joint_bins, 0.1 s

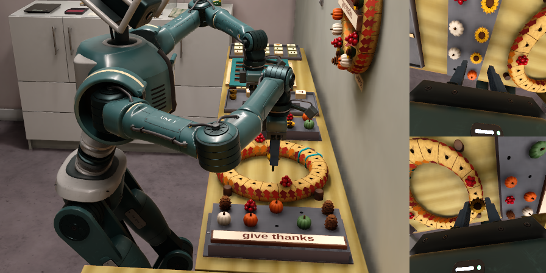R joints 90 38 -79 107 -87 100 -111, 432 -137 130, 0 0 -100, 0 -100 0, 33. L joints 119 63 -116 122 -79 83 -124, 379 261 111, 1 0 -100, 1 -100 0, 46. Torso joints 357. Base. Camera 359 -1385 769, -7 90 -43, 100 8 0

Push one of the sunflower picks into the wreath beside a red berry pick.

127 127 127 129 127 127 129 3 127 129 128 129 127 127 128 107 128 128 128 128
